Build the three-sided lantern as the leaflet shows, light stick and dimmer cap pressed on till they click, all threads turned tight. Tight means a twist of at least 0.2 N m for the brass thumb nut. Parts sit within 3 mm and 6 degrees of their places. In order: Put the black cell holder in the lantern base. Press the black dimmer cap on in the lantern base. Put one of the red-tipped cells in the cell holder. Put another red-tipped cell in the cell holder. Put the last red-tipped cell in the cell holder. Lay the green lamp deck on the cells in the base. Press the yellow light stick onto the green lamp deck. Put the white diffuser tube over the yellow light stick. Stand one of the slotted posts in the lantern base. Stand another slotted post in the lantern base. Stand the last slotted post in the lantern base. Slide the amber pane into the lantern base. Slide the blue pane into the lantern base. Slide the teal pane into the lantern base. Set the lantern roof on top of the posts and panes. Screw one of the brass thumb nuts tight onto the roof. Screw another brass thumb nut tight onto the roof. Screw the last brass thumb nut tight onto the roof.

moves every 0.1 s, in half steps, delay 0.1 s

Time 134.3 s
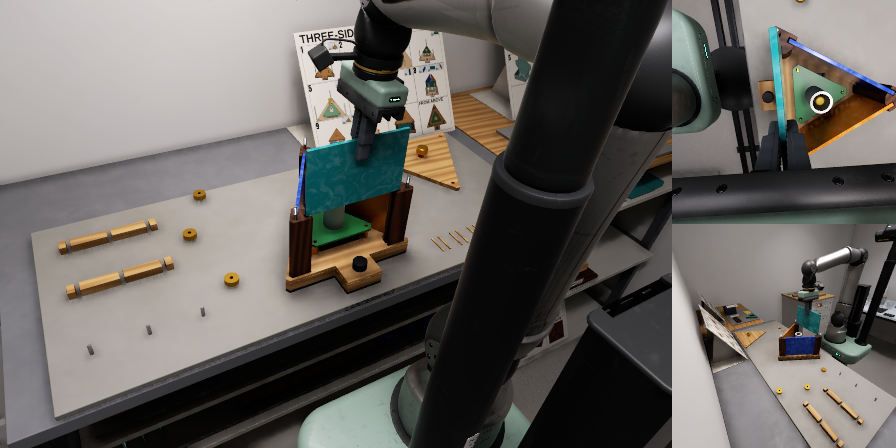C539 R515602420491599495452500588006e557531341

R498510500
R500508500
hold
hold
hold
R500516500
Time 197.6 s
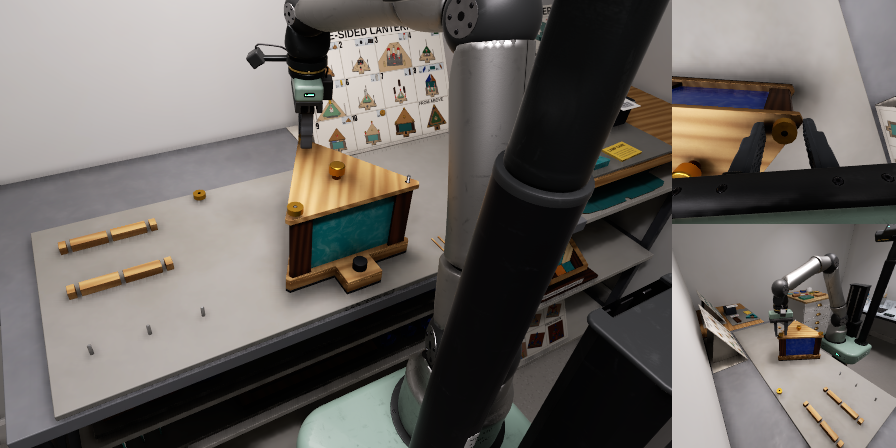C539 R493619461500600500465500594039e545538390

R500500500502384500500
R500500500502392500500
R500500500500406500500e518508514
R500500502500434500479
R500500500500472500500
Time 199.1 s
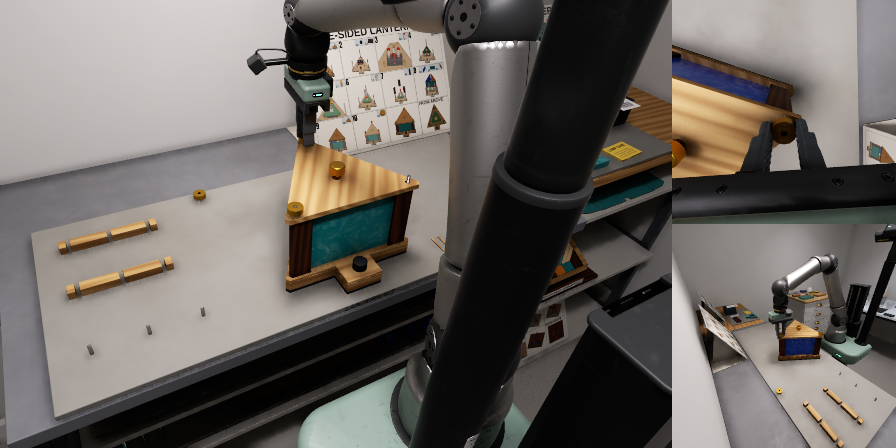C539 R493619461500600500483500598024e543538389

R500500500500614502500
R500500500500614500500
R500500500500614500500
R500500500500614502500
R500500500500614500500
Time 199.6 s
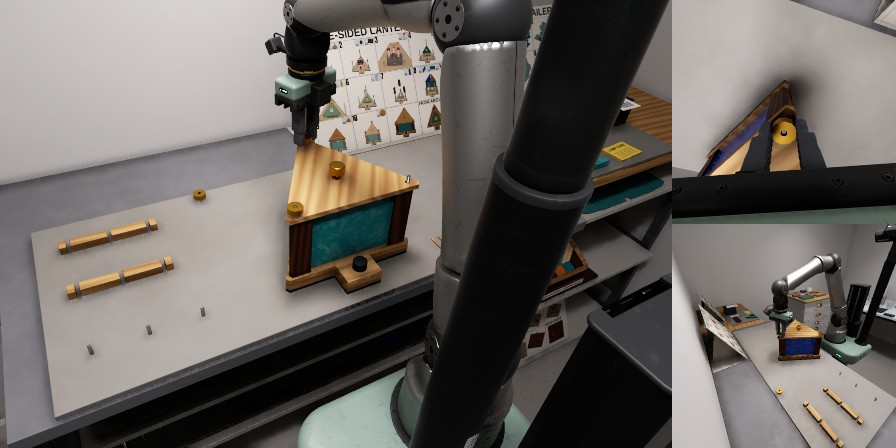C539 R493619461500600500585500552024e540538386

R500500500500614500500
R500500500500614500500
R500500500500612500500e495498497
R500500500500614502500
R500500500500614500500
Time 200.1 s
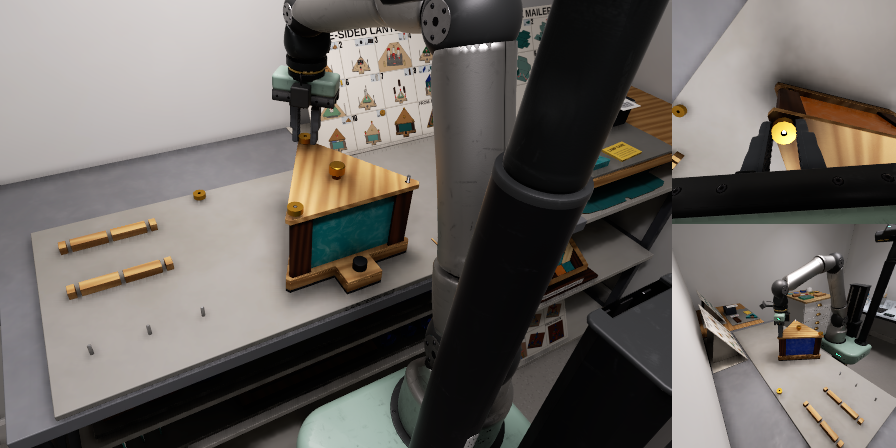C539 R493619461500600500585500448024e537537385

R500500500500614500500
R500500500500614502500
R500500500500614500500
R500500500500612500500
R500500500500614500500
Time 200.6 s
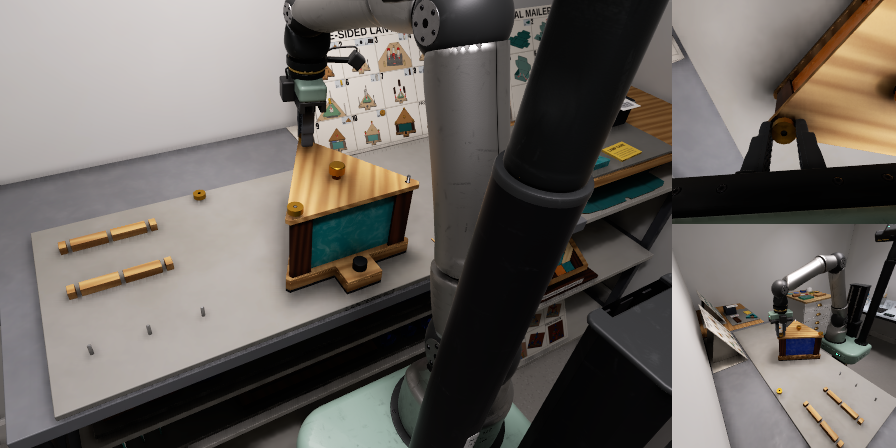C539 R493619461500600500494500400024e534537383

R500500500500614500500
R500500500502588500500
R500500500502542500500
hold
hold
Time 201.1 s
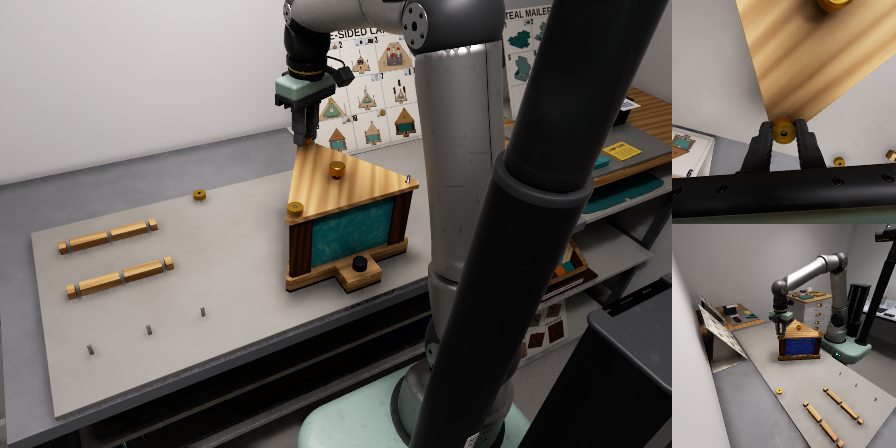C539 R493619461500600500437500423024e532537382

R500500500500498500516
hold
hold
hold
R500500500500492500500
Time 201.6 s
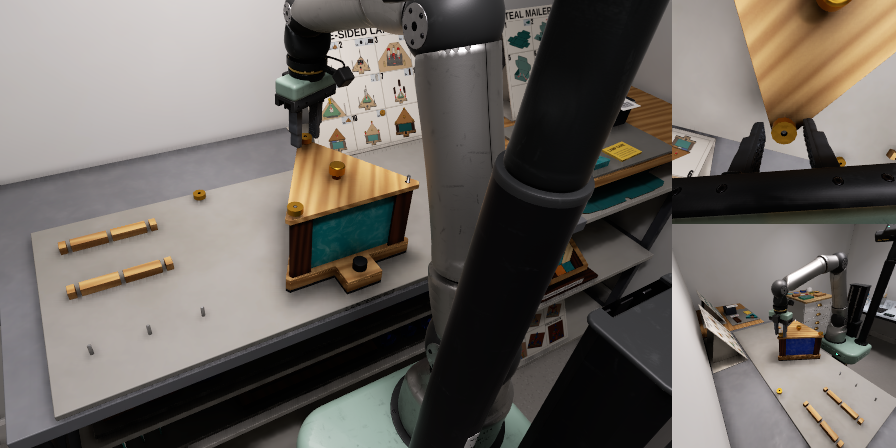C539 R493619461500600500437500422040e532537383

R500500500500452500500
R500500500500406500500
R502500500500386500500
R500500500500384500500
R500500500500384500500
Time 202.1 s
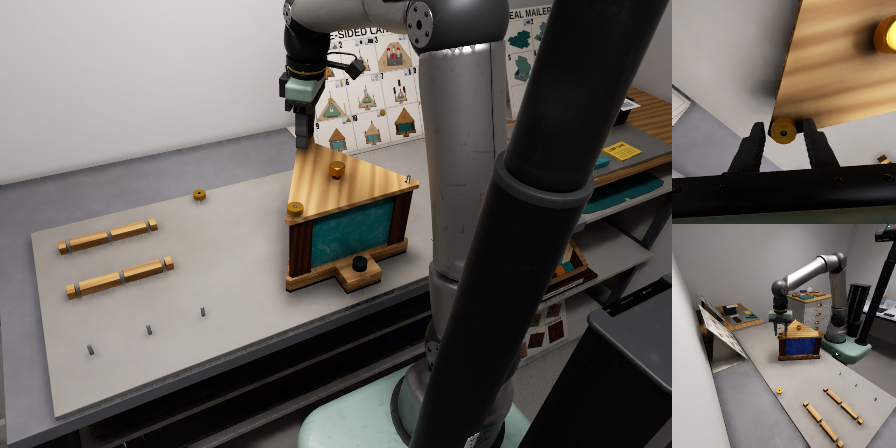C539 R493619461500600500503500400040e534537383

R500500500500384500500e517500508
R500500500500382500500
R500500500500384500500
R500500500500384500500
R500500500500382500500
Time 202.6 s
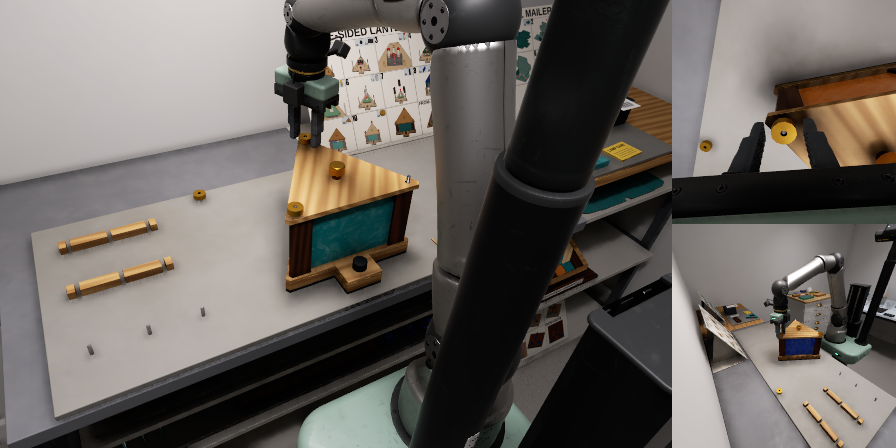C539 R493619461500600500591500458040e538537385

R500500500500382500500
R500500500500384500500
R500500500500384498500
R500500500500382498500
R500500500500384500500
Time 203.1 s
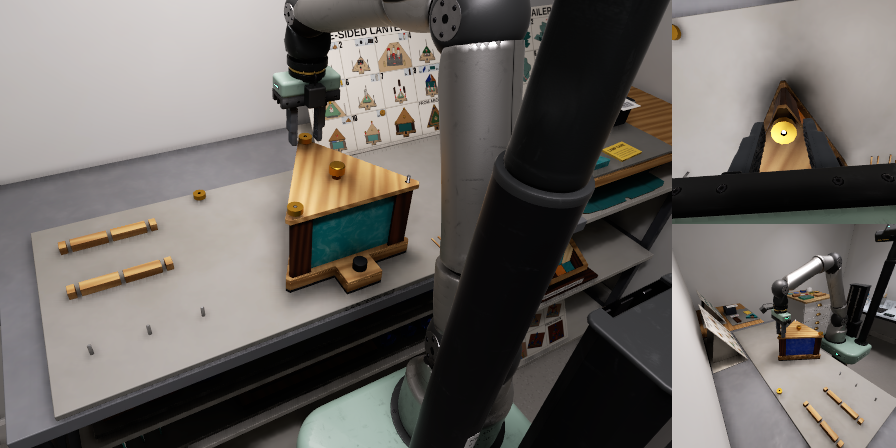C539 R493619461500600500569500572040e541538387

R500500500500384500500
R500500500500384500500e519504510
R500500500500384500500
R500500500500384500500
R498500500500382500500
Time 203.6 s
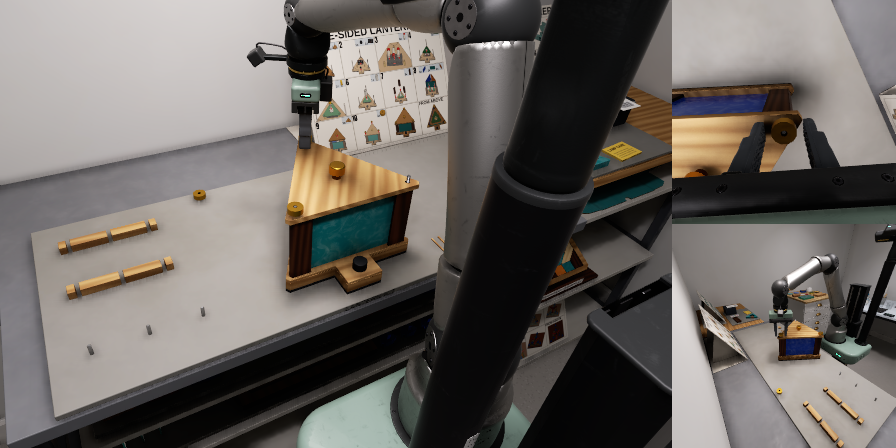C539 R493619461500600500476500597040e545538389

R500500500500382500500
R502500500500386500500
R500500498500398500500
R500500500500416500479
R500500500500452500500
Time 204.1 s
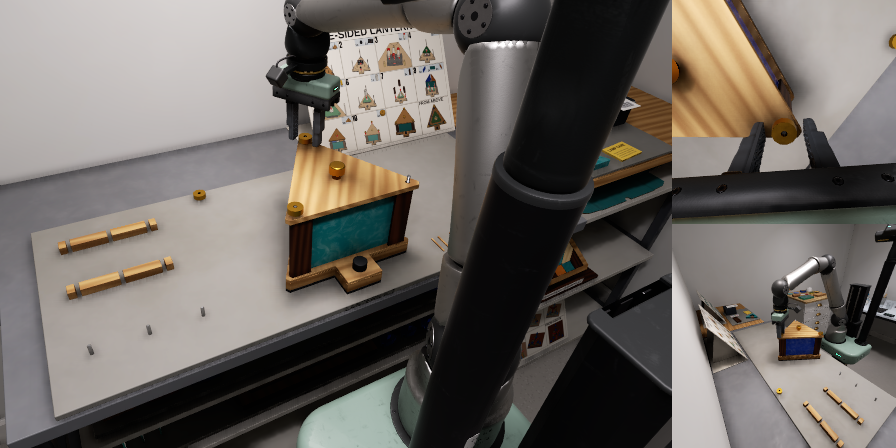C539 R493619460500600500402500521028e548539392

hold
hold
R500500500500508500500
R500500500500548500500
R500500500500592500490
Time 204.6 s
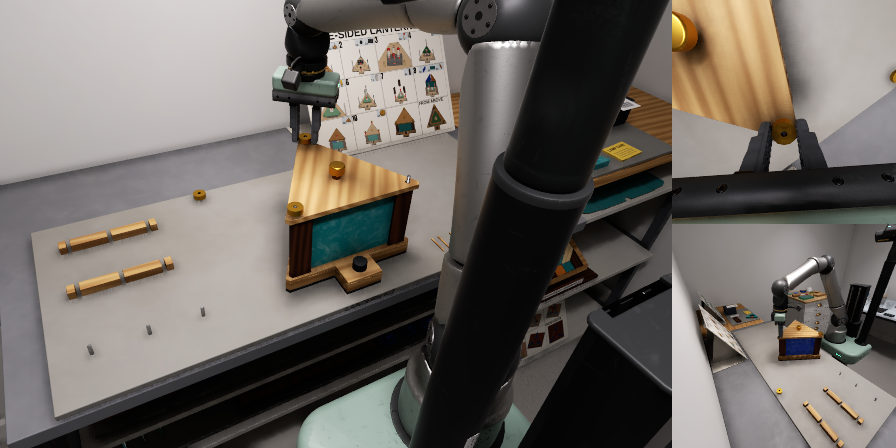C539 R493619460500600500403500522025e548539392

R500500500500610500500
R500500500500614500500
R500500500500614500500
R500500500500614500500
R502500500500614500500
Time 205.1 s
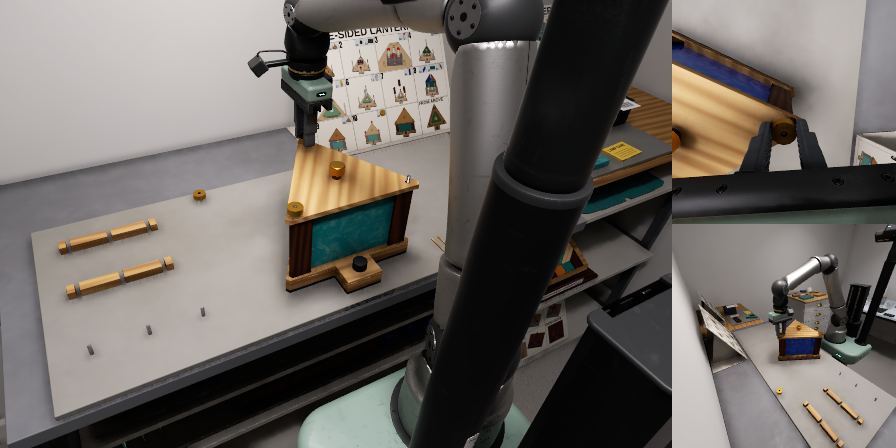C539 R493619461500600500482500598025e543538389

R502500500500614500500
R502500500500614500500
R502500500500612500500e495498495
R502500500500614500500
R501500498500614500500
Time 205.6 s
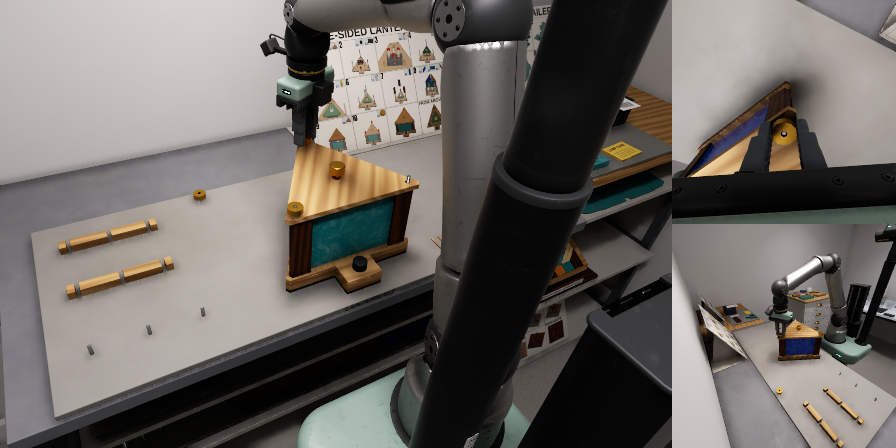C539 R493619461500600500579500562025e541538387

R501500498500614500500
R500500498500614500500
R500500498500614500500
R500500498500614500500
R500500498500614500500
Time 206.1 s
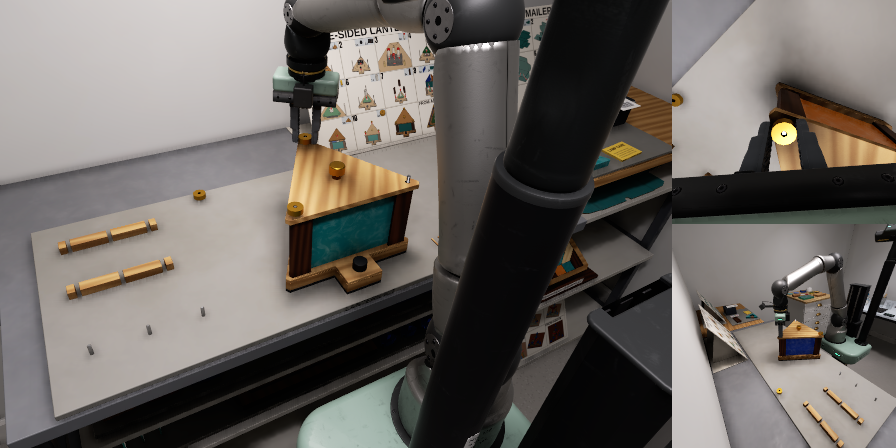C539 R493619461500600500595500468025e537537385

R500500498500614500500
R500500498500614500500
R500500498500614502500
R498500499500614502500
R498500499500612500500
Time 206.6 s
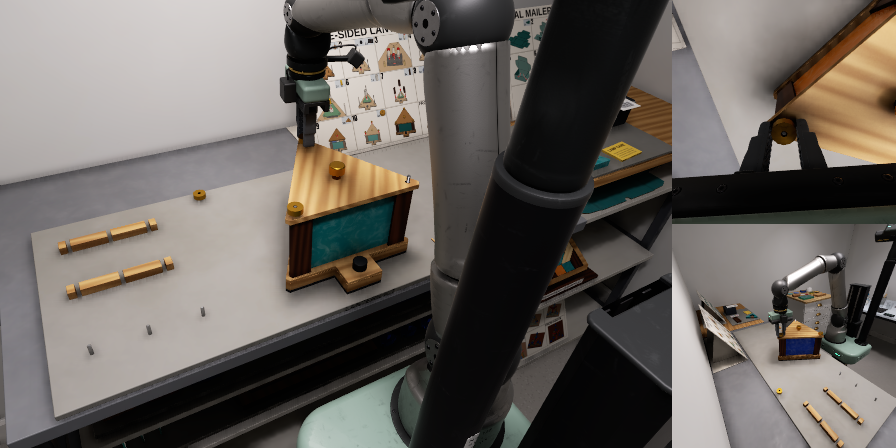C539 R493619461500600500515500401025e534537383

R498500500500612500500
R498500500500606500500
R498500500500566500500
hold
R498500500500504500500
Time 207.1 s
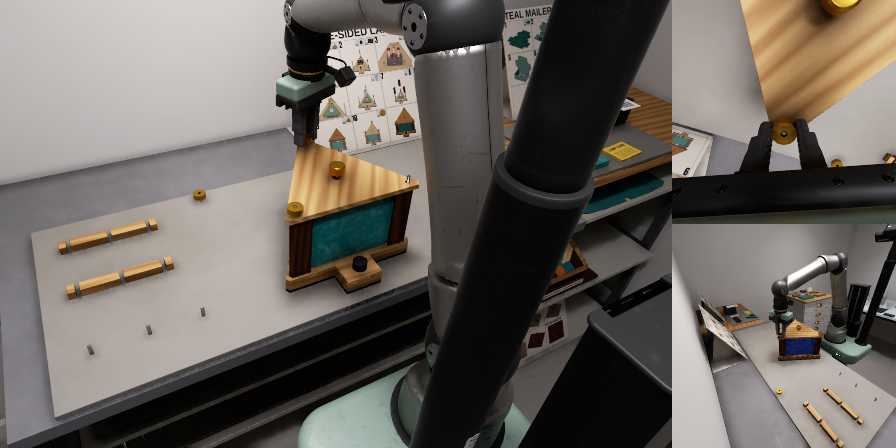C539 R493619461500600500437500422025e532537382

hold
hold
R498500500500498500514
hold
hold
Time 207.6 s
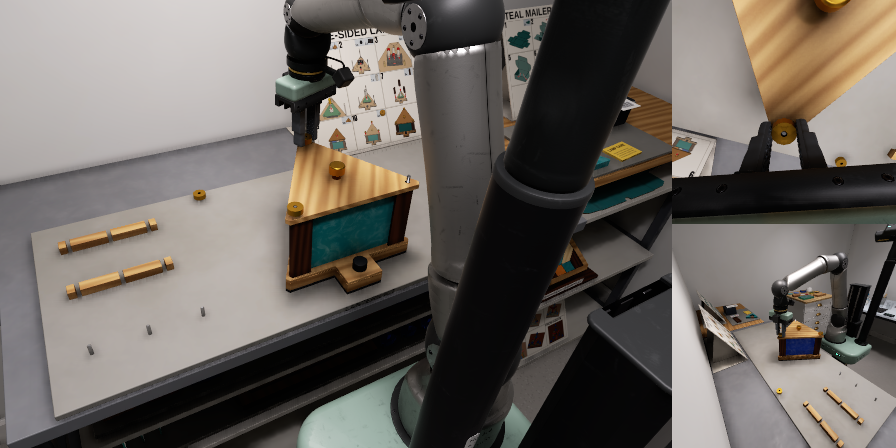C539 R493619461500600500437500423039e532537382

hold
R502500500500492500500
R500500500500450500500e512498505
R500500500500406500500
R502500501500386500500
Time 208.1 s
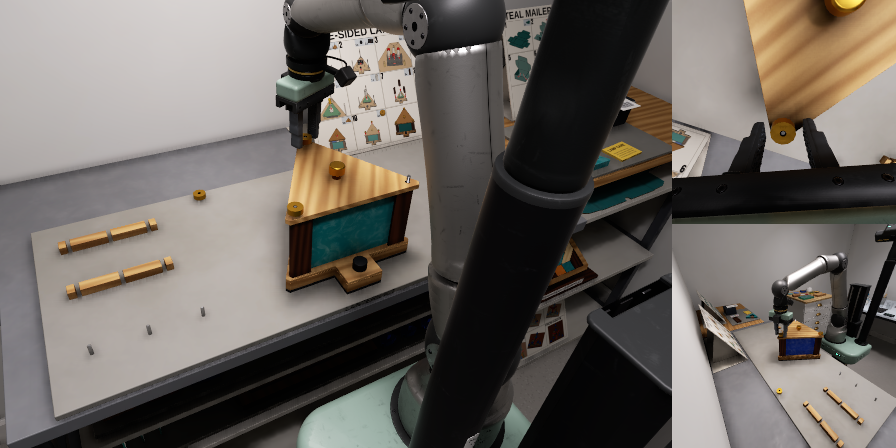C539 R493619461500600500459500409039e534537383

R500500500500384500500
R500500500500384500500
R500500500500384500500
R500500500500382500500
R500500500500382500500
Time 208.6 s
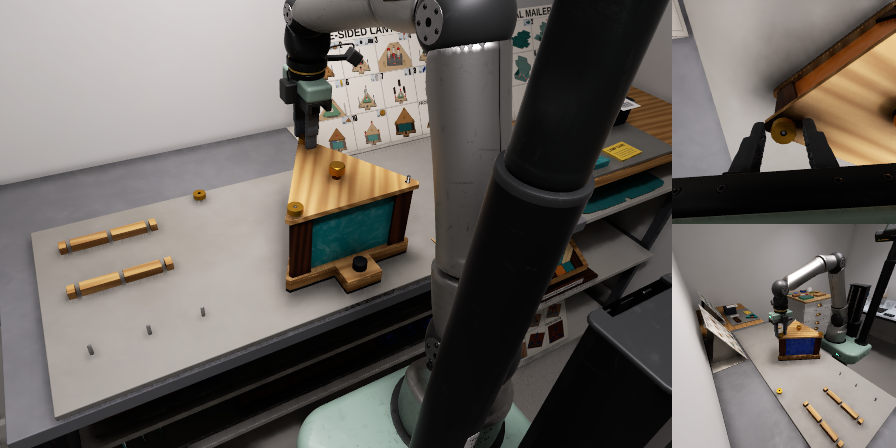C539 R493619461500600500572500431039e537537384

R500500500500384500500
R500500500500384500500
R500500500500384498500
R500500500500384498500
R500500500500382500500
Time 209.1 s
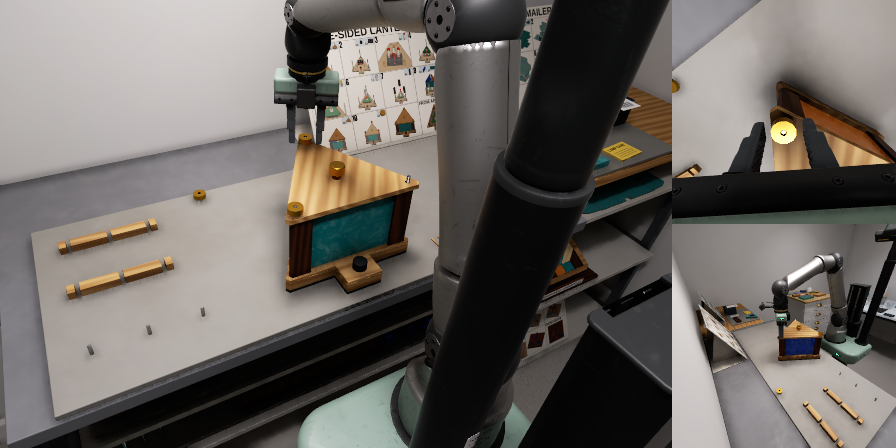C539 R493619461500600500594500535039e539537386

R500500500500382500500e517502510
R500500500500384500500
R500500502500384500500
R500500500500382500500
R500500500500382500500
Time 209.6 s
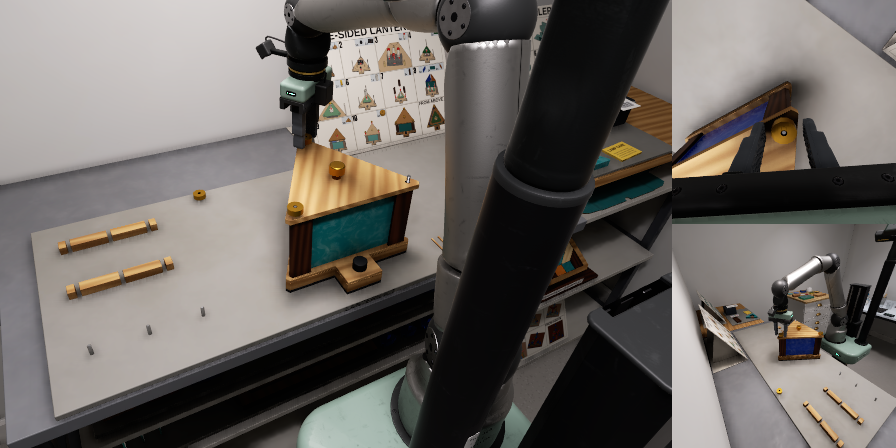C539 R493619461500600500520500598039e543538388

R500500500500384500500
R500500500502384500500
R500500500500384500500
R500500498500386498500
R500500500500398500500
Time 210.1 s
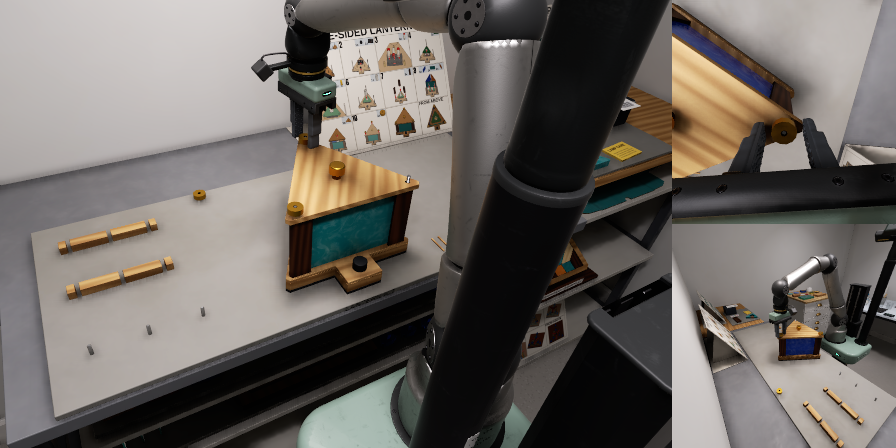C539 R493619461500600500415500552039e547539391

R500500500500416500479e519506512
R500502500500452500500
R500502500500484500500
hold
R500502500500510500491
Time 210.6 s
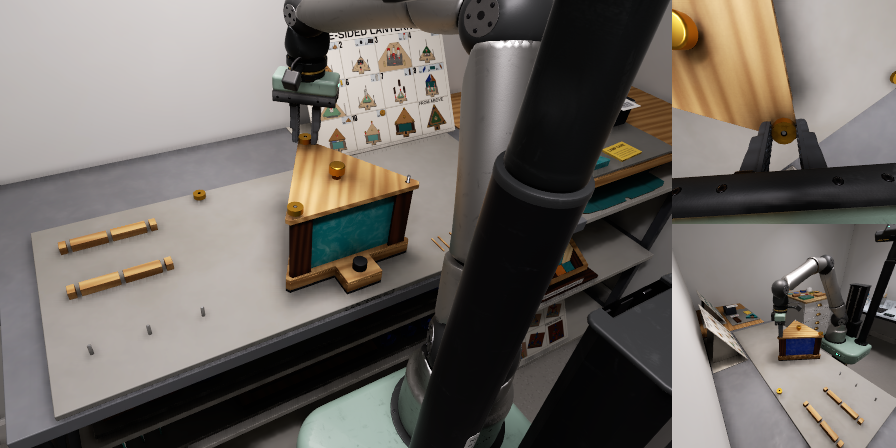C539 R493619461500600500401500514024e549540393

R500502500500550500500
R500502500500592500500
R500502500500612500500
R500502500500616500500
R500502500500614500500
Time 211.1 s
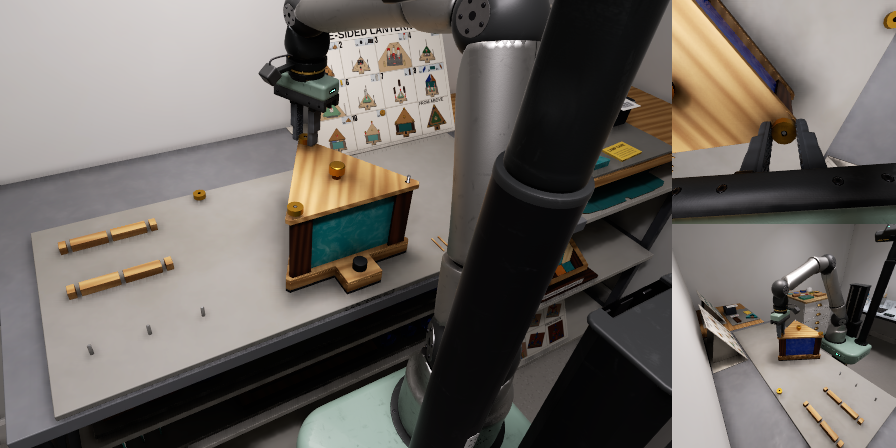C539 R493619461500600500442500581024e545539390

R500502500500614500500
R500502500500614500500
R500502500500614500500
R502502500500614500500
R502502500500614500500
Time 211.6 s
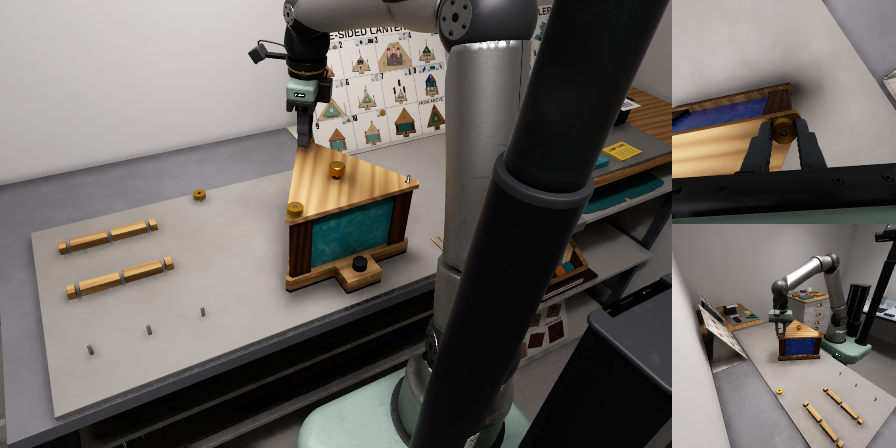C539 R493619461500600500545500589024e541538388

R502502500500614500500
R500502498500614500500
R500502498500614500500
R500502498500614500500
R500502498500614500500
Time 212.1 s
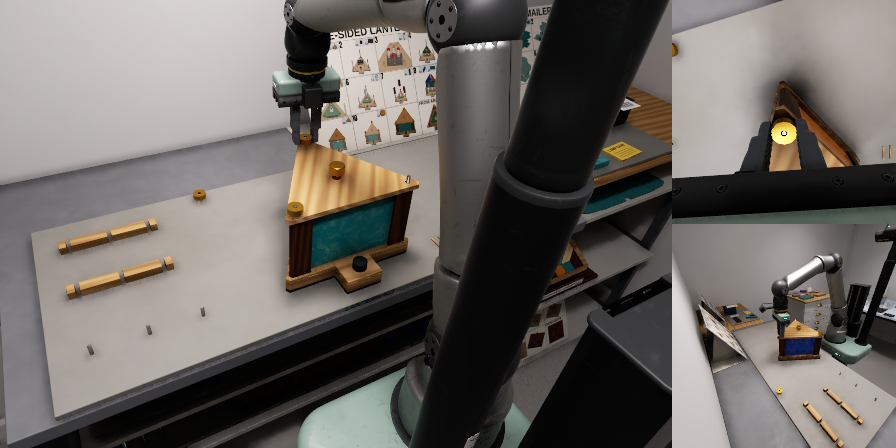C539 R493619461500600500600500501024e538537385

R500502500500614500500
R500502500500614500500e496500499
R500502500500614500500
R500502500500614500504
R500502500500614500500
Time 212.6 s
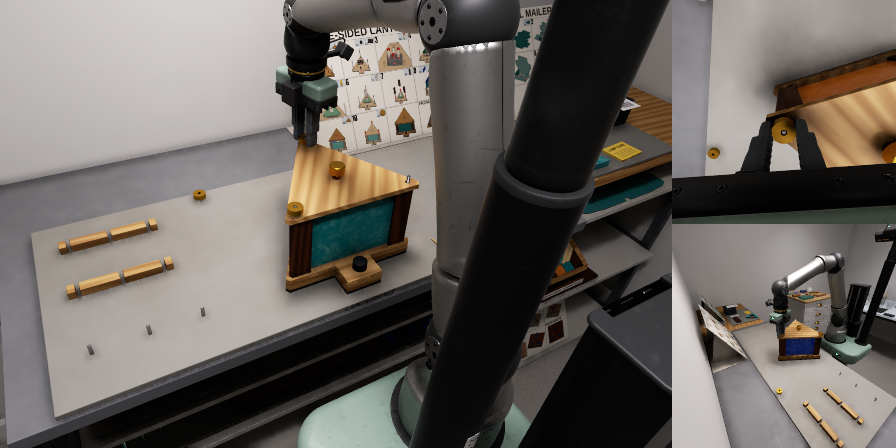C539 R493619461500600500556500417023e536537384

R500502500500614502500
R500502500500614502500
R500502500500614500500
R500502500500606500500
R500502500500564500500
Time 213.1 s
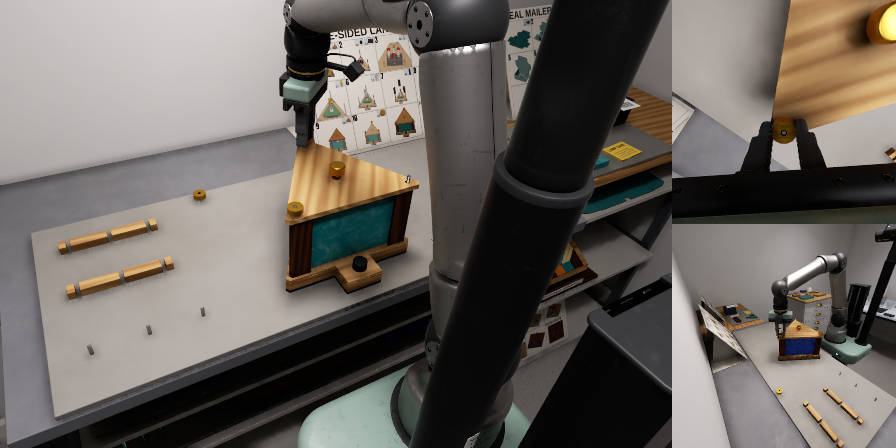C539 R493619461500600500453500412024e533537383

R500502500500522500500
hold
hold
R500502500500498500516
hold
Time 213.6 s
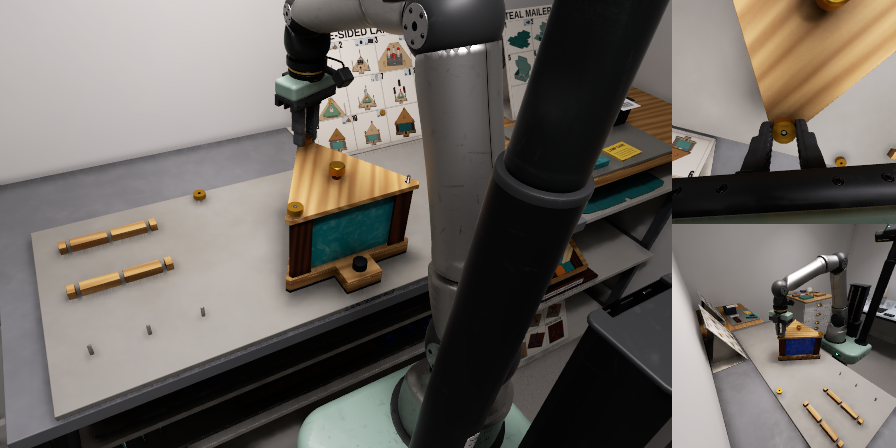C539 R493619461500600500437500423038e532537383

R500500500
hold
R500500500500492500500
R500500500500450500500
R500500500500406500500
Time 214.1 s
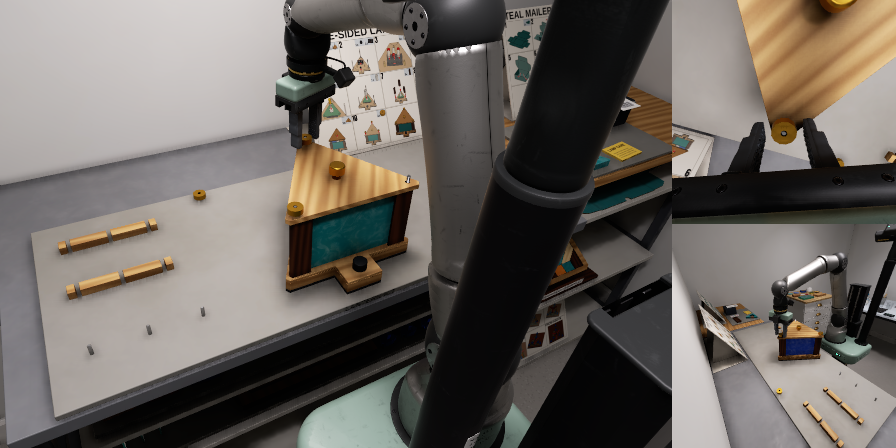C539 R493620461500600500460500409040e533537383

R500500500500388500500
R500500500500384500500
R500500500500382500500
R500500500500384500500
R500500500500384500500
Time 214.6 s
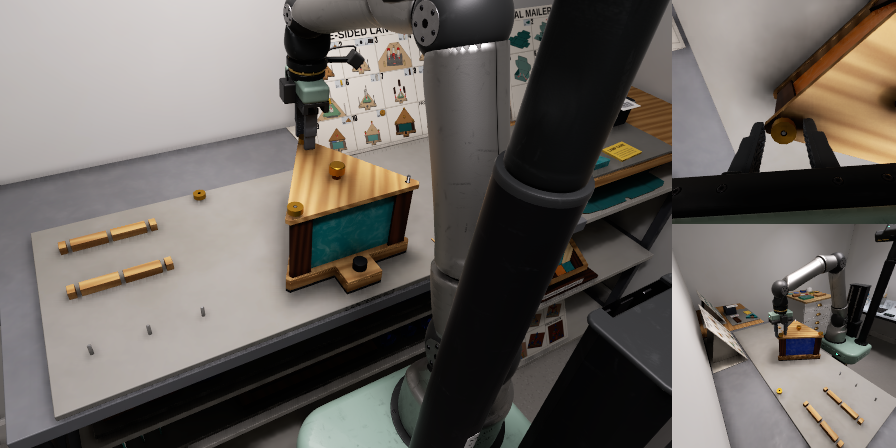C539 R493620461500600500555500417040e535537384

R500500500500384500500
R500500500500384500500e517502508
R500500500500382500500
R500500500500382500500
R500500500500384498500
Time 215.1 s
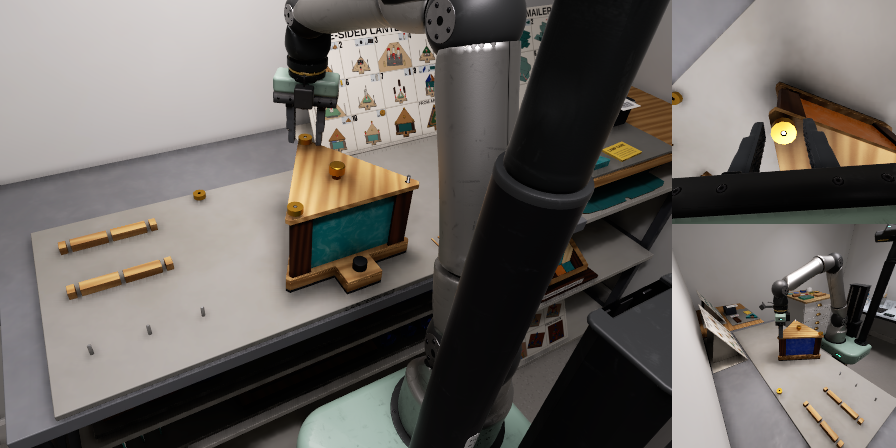C539 R493619461500600500597500525040e539538386

R500500500500384498500
R500500500500384500500
R500500500500382500500
R500500500500382500500
R500500500500384500500
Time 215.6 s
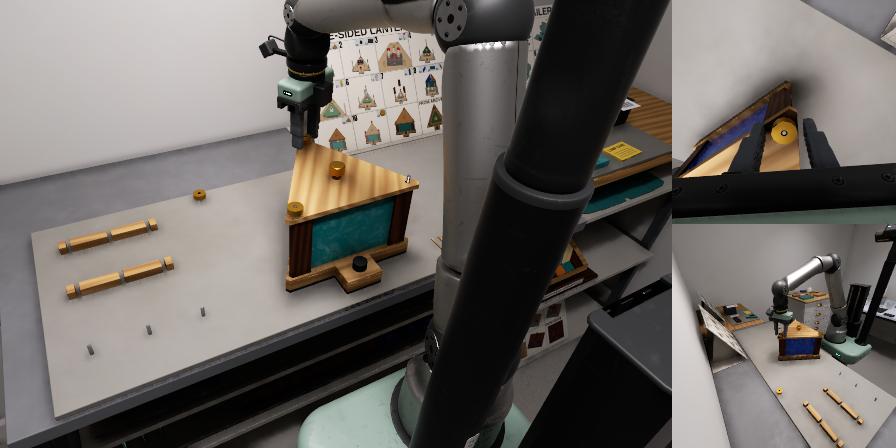C539 R493619461500600500520500598040e542538388

R500500500500384500500
R500500500500384500500e519502512
R500500500500384500500
R502500500500384500500
R500500500500382500500
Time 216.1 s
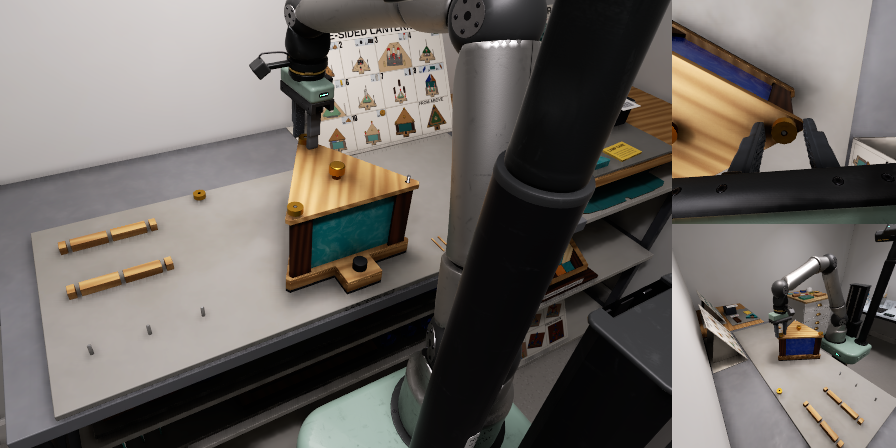C539 R493619461500600500421500561040e546539391

R500500500500384500500
R500500500502392500461
R500500500500434500500
R500500500500478500500
hold
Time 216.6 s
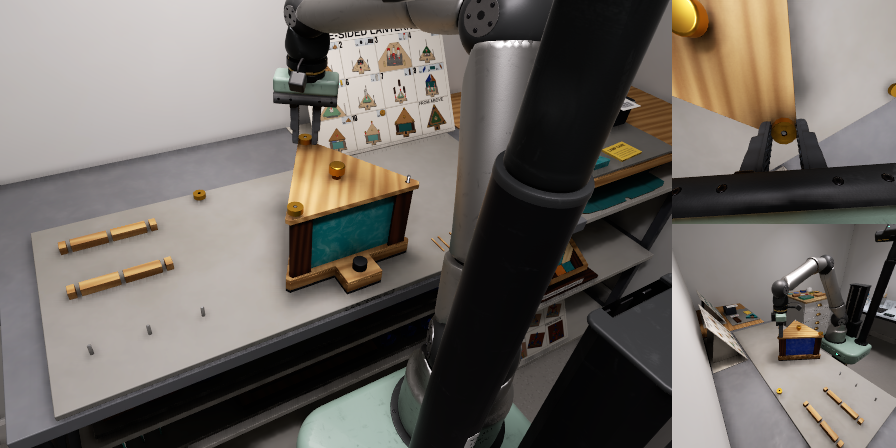C539 R493619461500600500400500502025e549540393

hold
hold
R500500500500544500500
R500500500500586500500
R500500500500598500500
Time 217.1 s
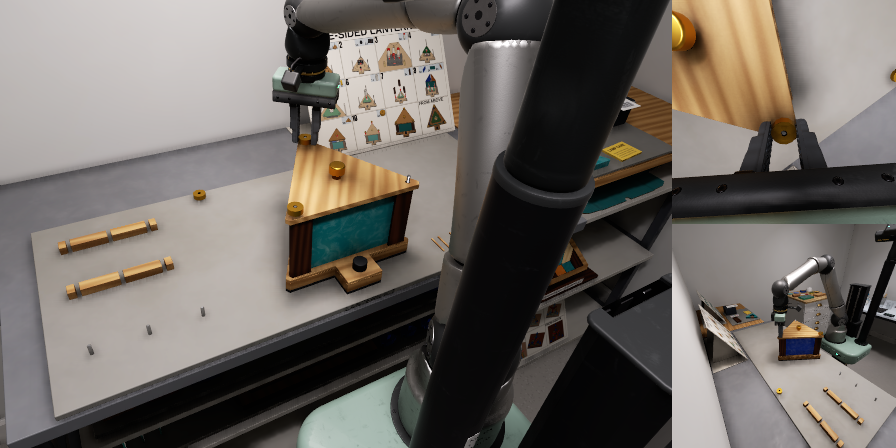C539 R493619461500600500406500534025e548539392

R500500500500600500500
R500500500500600500500
R500500500500598500500
R500500500500598500500
R500500500500600500500
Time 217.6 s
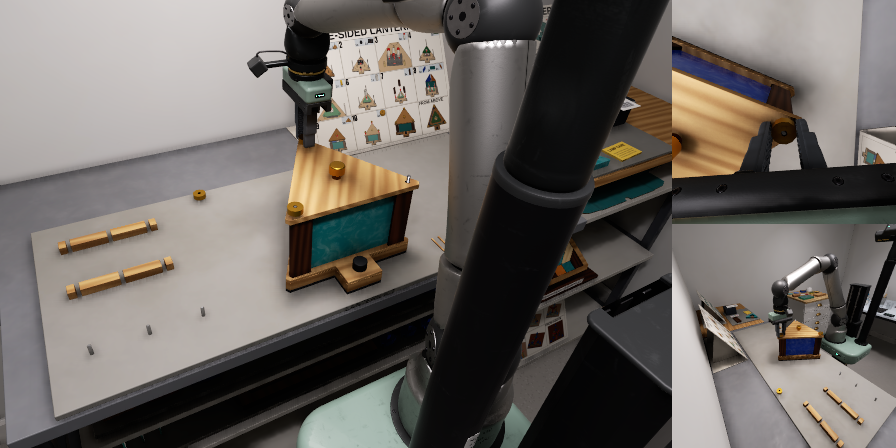C539 R493619461500600500482500598025e544538389

R500500500500600500500
R500500500500600502500
R500500500500600502500
R500500500500600500500
R500500500500600500500
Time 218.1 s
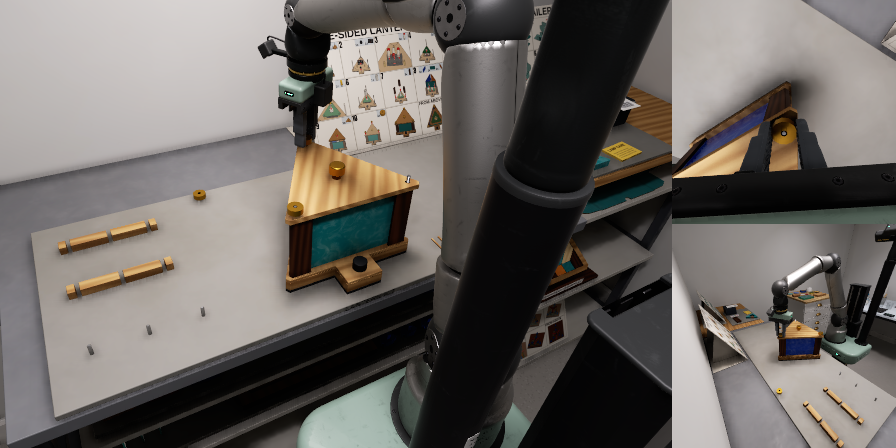C539 R493620461500600500563500577025e540538387

R500500500500600500500e495500497
R500500500500600500500
R500500500500600500500
R500500500500600500500
R500500500500600500500
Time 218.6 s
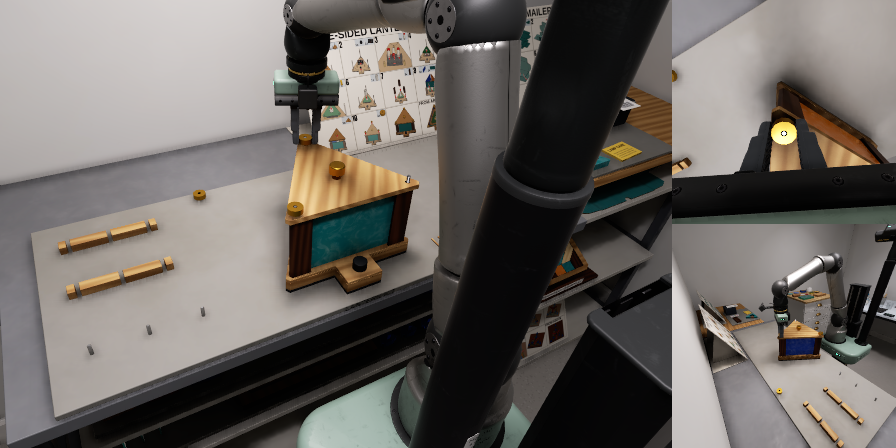C539 R493620461500600500598500483025e538537386

R500500500500600500500
R500500500500600500500
R500500500500598502500
R500500500500600502500
R500500500500600500500
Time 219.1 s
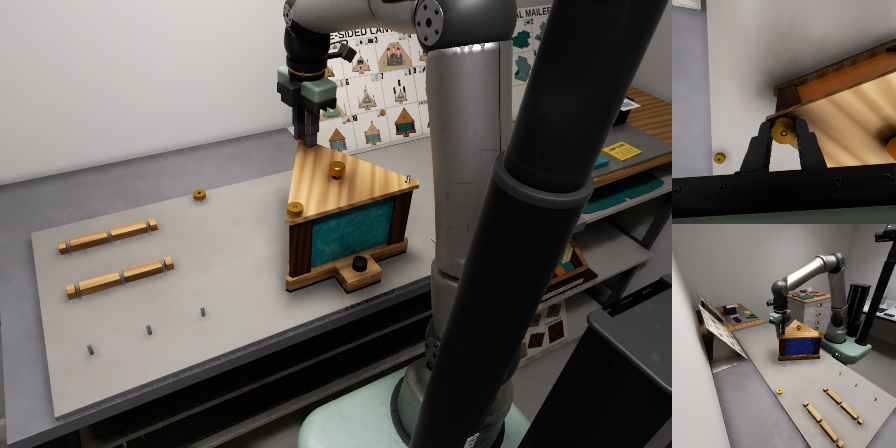C539 R493620461500600500551500414025e535537384

R500500500500596500500
R500500500500576500500
R500500500500554500500
R500500500500544500500
R500500500500542500500
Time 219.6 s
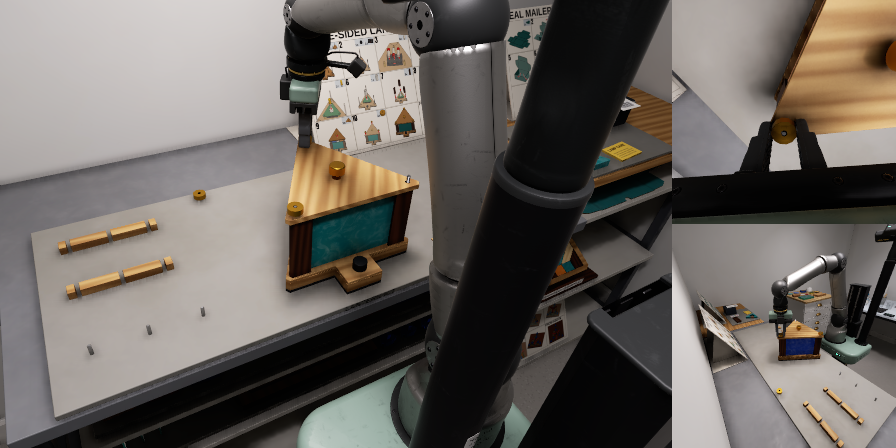C539 R493620461500600500487500401025e534537383

R500500500500530500500
R500500500500520500500
R500500500500516500500
R500500500500514500500
R500500500500514500500
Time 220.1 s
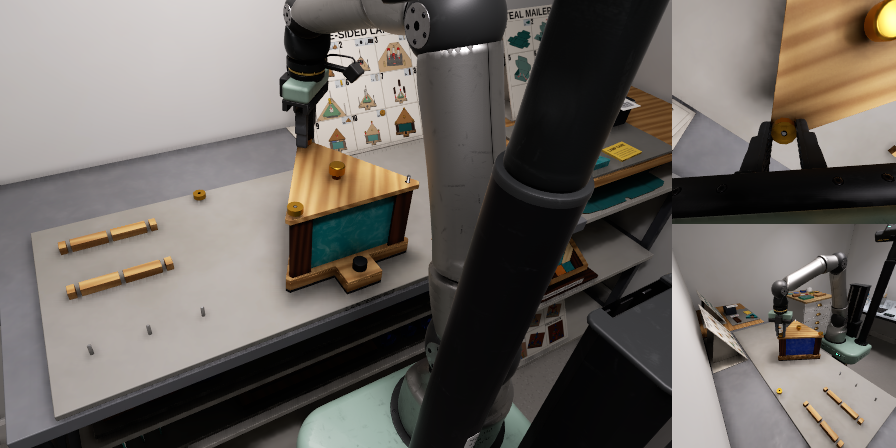C539 R493620461500600500467500406025e533537383

R500500500500518500500
R500500500500528500500
R500500500500538500500
R500500500500544500500
R500500500500542500500
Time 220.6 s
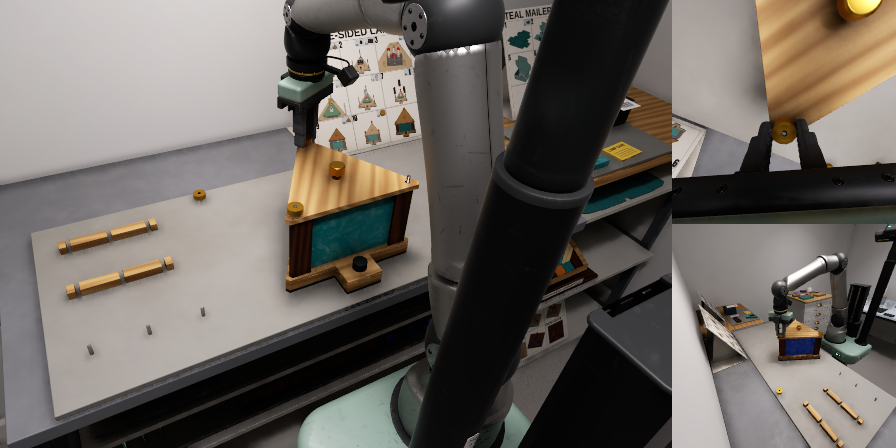C539 R493620461500600500442500418025e532537383

R500500500500532500500
R500500500500522500500
R500500500500518500500
R500500500500518500500
R500500500500516500500
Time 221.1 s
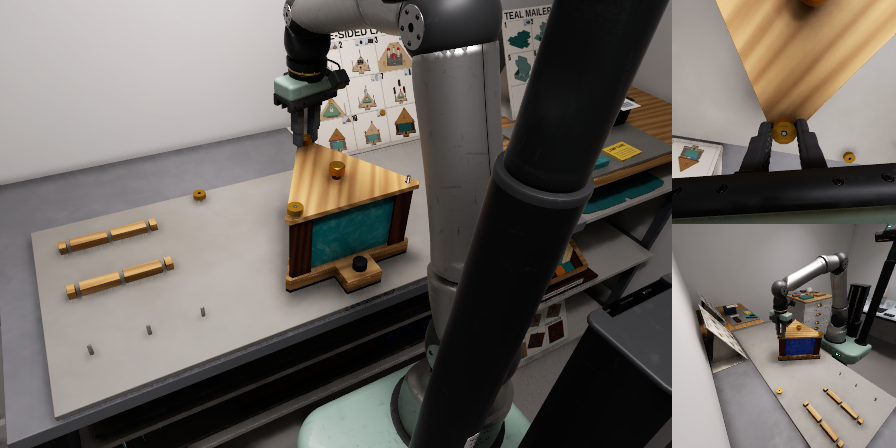C539 R493620461500600500426500433025e532537382

R500500500500514500500
R500500500500510500500
hold
hold
R500500500500502500510
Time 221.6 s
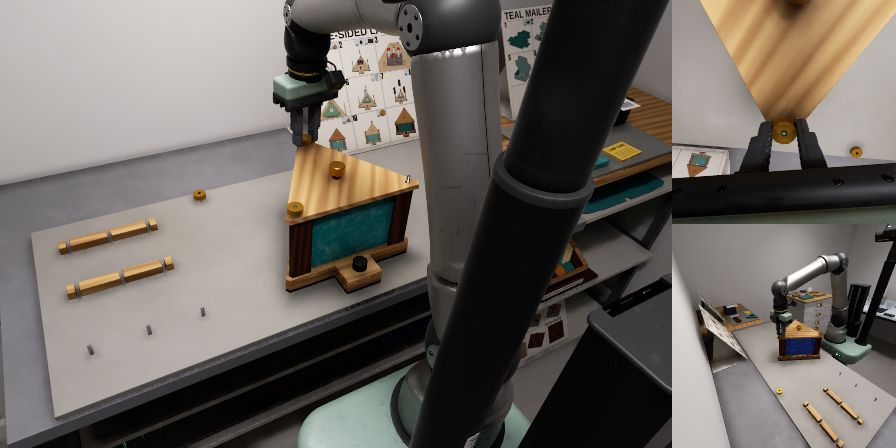C539 R493620461500600500422500437026e531537382

hold
hold
hold
R500490500500498500500
R500472500500494500500
R484460500500472500500e507500502
